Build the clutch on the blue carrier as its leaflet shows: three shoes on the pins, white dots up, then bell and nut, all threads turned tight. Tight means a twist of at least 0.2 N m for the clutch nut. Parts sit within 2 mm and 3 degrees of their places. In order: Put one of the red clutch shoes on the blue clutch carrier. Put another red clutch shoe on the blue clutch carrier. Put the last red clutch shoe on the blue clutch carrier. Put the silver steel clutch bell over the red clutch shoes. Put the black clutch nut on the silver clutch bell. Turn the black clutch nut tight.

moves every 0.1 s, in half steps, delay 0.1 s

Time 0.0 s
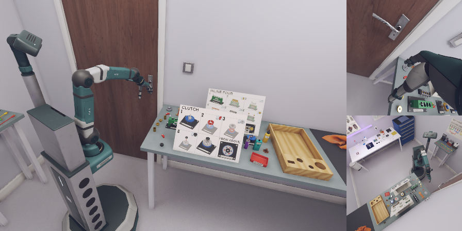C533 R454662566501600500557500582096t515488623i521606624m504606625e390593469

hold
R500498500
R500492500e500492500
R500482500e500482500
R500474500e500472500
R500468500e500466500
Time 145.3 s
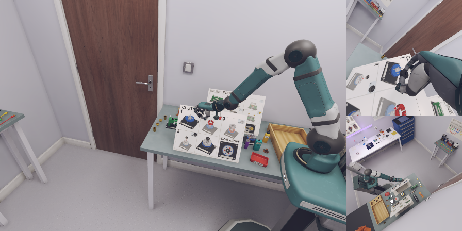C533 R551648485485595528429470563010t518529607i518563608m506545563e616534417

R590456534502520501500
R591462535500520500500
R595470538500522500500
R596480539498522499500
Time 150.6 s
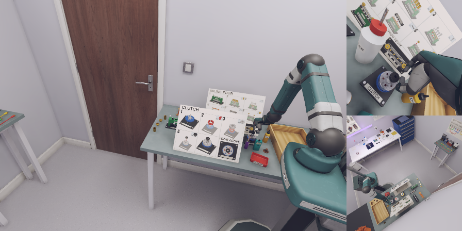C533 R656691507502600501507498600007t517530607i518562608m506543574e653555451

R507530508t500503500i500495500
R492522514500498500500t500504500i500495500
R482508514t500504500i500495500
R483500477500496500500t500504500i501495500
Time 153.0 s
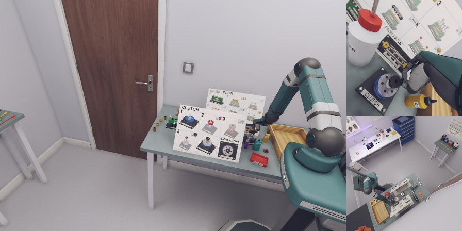C533 R655696511500600500509500600000t516543605i519551608m506545564e653560454

R488498435t502504497i501494496m500501497
R490502411t504499500i501499499
R492502418t505500499i501497498m500499501
R503504457497502500500t505504498i503487493m500498504
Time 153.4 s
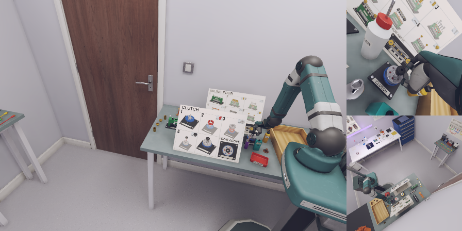C533 R654695499499600501509499600000t516544605i518560611m506546561e653557452

R513502515498504499500t502508495i504483490m500499503
R516502565m500501500
R510500589m500501499
R498500564501496498500m500500499
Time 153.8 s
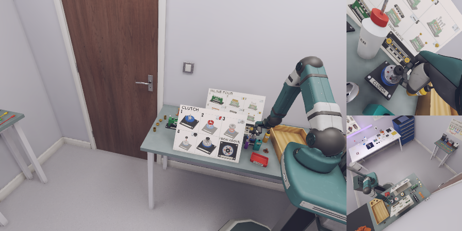C533 R656696505499600500511500599000t517543605i519552608m506545564e655558453

R484498523501494498500t502510495m500500499
R484498472
R488498435t502505497i502494496m500501497
R489502410t504499500i501498499
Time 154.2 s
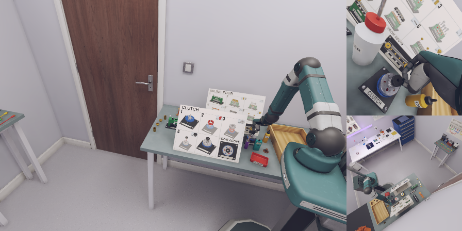C533 R654696507500600500508500600000t514544605i519552608m506545563e653559454

R492500415t505499499m500499502
R502506451498502499500t505502498i500486492m500499504
R512506504498502499500t503507496i504478488m500499503
R518502565498502499500i503486492
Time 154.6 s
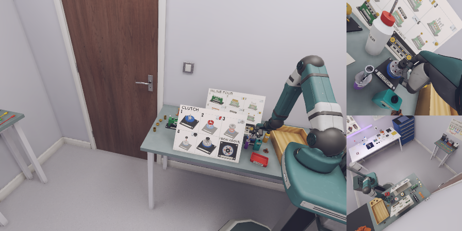C533 R655696498500600500511500599000t518543605i519552608m506545564e654557452

R516500591t501509495m500500499
R500500566500498500500
R481498521501494498500t501510494
R481498472
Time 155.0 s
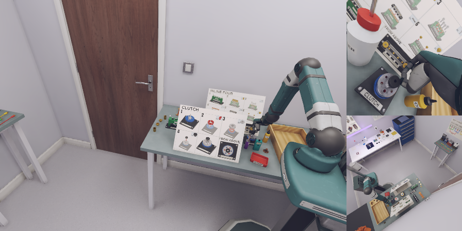C533 R655696511500600500509500600000t516543606i519551608m506545563e654560454

R487500432t503508495i502491494
R490502409t505506497i502492496
R494500417t506509494i502489493m500500501
R504504452498502499500t506507495
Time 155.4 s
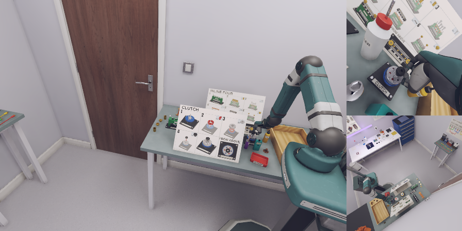C533 R654695500499600501509499600000t515547604i518559611m506545563e653557453

R513502513501504498500t503504497i503485490
R518502565t503506497m500500499
R515502588i502488492
R500500566498496499500t502509495i502488491
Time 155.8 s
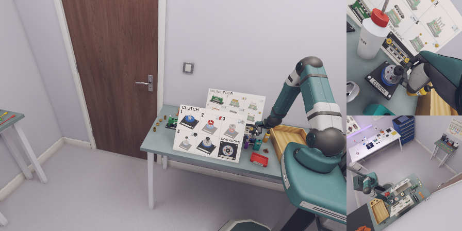C533 R656696507499600500511500599000t517544605i520553609m507545563e654559454

R482498524500494500500
R482498474t502508495i502488492
R489500433t503506497i502490494m500501499
R488502407t504499499i501496497m500501498
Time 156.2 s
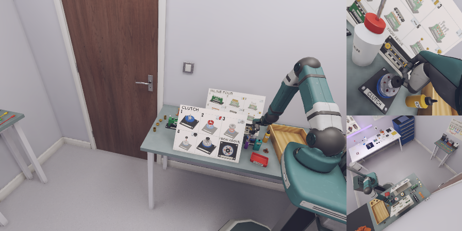C533 R654696507499600500509500600000t514544605i520552609m507545563e653559454

R494500417t504498500i500498498m500500501
R504504452498502499500t505501498i502487493m500499504
R513504510500502497500t502506496i504482490
R516502565t501508495i502486491m500500501
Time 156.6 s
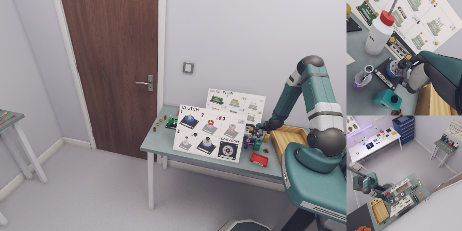C533 R655696496499600501511500599000t518544605i520554609m506544565e654556452

R514500587t502510495i501488493m500500498
R513498558500500500500
Ri502489493m500500498
hold
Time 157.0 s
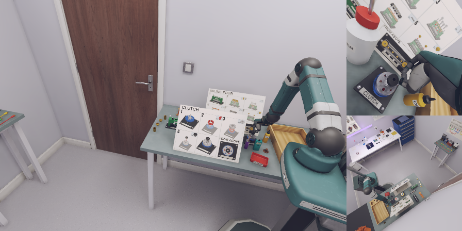C533 R657696510500600500511500599000t517543606i520551608m507544563e655559454

R502500501t501506497i501494496m500501498
R502500501t500501499i500498498m500501498
R501500498500500500500t500500499i500499498m500500501
R498500499m500499504
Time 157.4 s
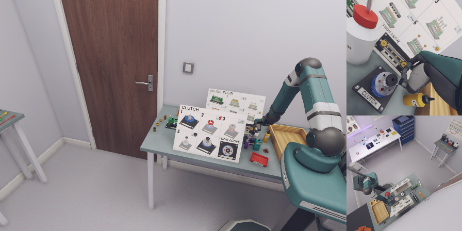C533 R658696510500600500511500599000t517542606i519552609m507545562e655559454

R498500499m500499505
hold
Rt501500500m500500502
hold
Ri501499499m500500501
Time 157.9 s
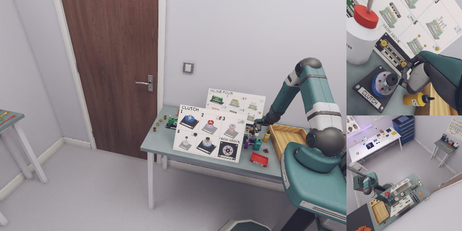C533 R658696510500600500511500599000t517541605i519553608m507544567e655559454

hold
R492502501500498500500
R478502508500494500500i500498499
R475500490500494500500
R481500453
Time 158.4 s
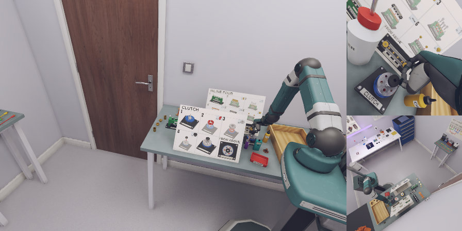C533 R655696511500600500509500600000t517541605i520553608m507544567e654560454

R488500420
R491498410
R498502433t506503499i501490495m500500501
R511508479497502498500t504508495i504475487m500500499
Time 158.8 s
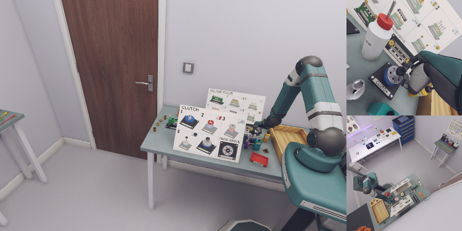C533 R654695500499600501509499600000t515542605i518566613m507544567e653556452

R515504537500502497500t502509495i504476486m500500497
R515500582i503487492
R507500582m500500497
R489498547500496500500t502510495m500501498
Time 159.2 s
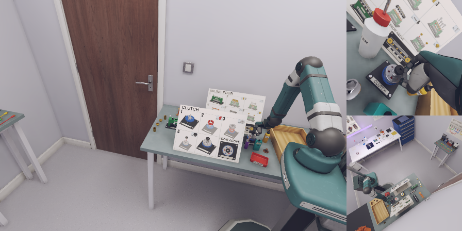C533 R656696505500600500510500599000t517543605i519552608m507544565e654559453

R481498498i502489493
R485498451t502507496i502491495m500501498
R490502419t503501499i501496498m500501497
R490502409501500498500t504498500i500500499m500499500
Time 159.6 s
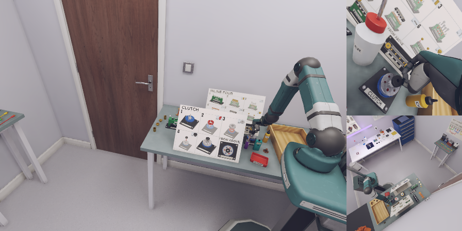C533 R654696505500600500508500600000t512544605i519552608m507545562e653558453

R497504432t506502498i502492495m500499504
R509506479497502498500t504506496i504480489m500499504
R515502542500502497500t502508495i504483490m500500501
R516502583t502508495m500500499
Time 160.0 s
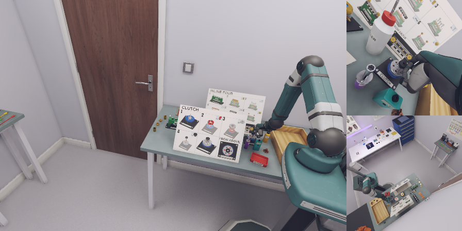C533 R655696497500600500511500599000t517543605i519553608m507544565e654557453

R507500582i502489494m500500498
R489498547500496500500t502510495
R481498498m500501499
R485500451t502508495i502491494m500501498
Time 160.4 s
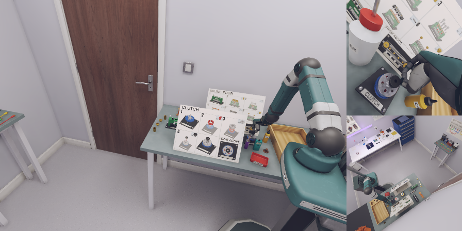C533 R654696511500600500509500600000t515543606i520552608m507545563e653560454

R490500419t503500499i500497498m500501498
R491500407501500498500t505497500i501500499m500499502
R500504432t507502498i503491495m500499505
R510506477497502498500t505507495i505477488m500499504
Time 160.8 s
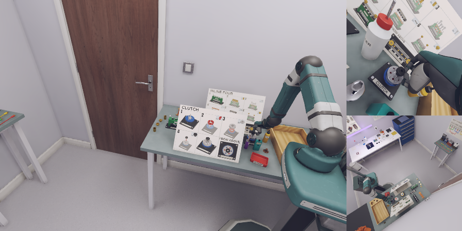C533 R654695498499600501509499600000t516543605i517567613m507545563e654556452

R512506534498502499500t502509495m500500501
R509502577i500486491m500500498
R512500575
R511498539t503510495i503489493m500501498
